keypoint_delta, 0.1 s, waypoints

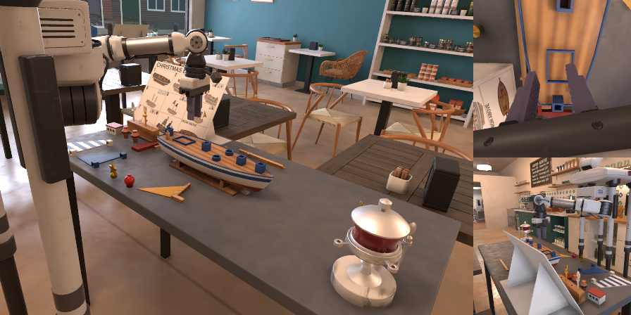R -111 320 1049, 0 100 -1, -41 -1 -91, 32. Base. Camera 502, 3 40 92, 100 -8 0

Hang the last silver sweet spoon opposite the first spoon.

R463504538499500501499500501 B500500501
